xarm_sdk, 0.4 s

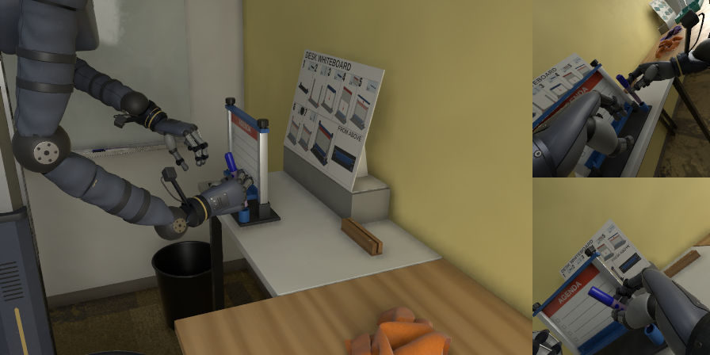R 410 -88 128, 55 83 -2, 81 -53 26, 11, tips 14 30 125, 24 56 125, 7 57 125, -10 43 56, -22 42 50. L 337 44 132, 29 -31 -91, -62 67 -42, 36, tips 15 -21 125, 24 -72 125, 6 -72 126, -10 -40 66, -22 -39 60. Camera 19 -1165 571, 37 85 -36, 92 -40 0
right.set_servo_cartesian([409.6, -88.0, 128.4, 94.1, -75.0, 142.3])
right.set_gripper_position(101)
right.move_thumb(13.9, 30.3, 124.9)
right.move_index(23.8, 56.4, 125.5)
right.move_middle(6.7, 57.0, 125.0)
right.move_ring(-10.1, 43.4, 55.6)
right.move_little(-22.0, 42.0, 50.5)
left.set_servo_cartesian([337.1, 43.8, 131.9, -155.2, 0.1, -137.1])
left.set_gripper_position(316)
left.move_thumb(15.3, -21.2, 124.7)
left.move_index(24.3, -71.8, 125.0)
left.move_middle(6.3, -72.2, 125.5)
left.move_ring(-10.1, -40.2, 65.8)
left.move_little(-21.7, -39.4, 59.7)

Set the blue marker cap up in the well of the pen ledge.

right.set_servo_cartesian([410.8, -85.8, 120.4, 96.1, -74.9, 140.0])
right.set_gripper_position(0)
right.move_thumb(16.9, 51.2, 118.2)
right.move_index(21.9, 46.9, 121.9)
right.move_middle(5.9, 48.8, 121.2)
right.move_ring(-10.3, 43.6, 55.5)
right.move_little(-21.6, 42.0, 50.4)
left.set_servo_cartesian([337.2, 43.7, 131.9, -155.2, 0.1, -137.1])
left.set_gripper_position(313)
left.move_ring(-10.1, -40.2, 65.5)
left.move_little(-21.6, -39.5, 59.5)
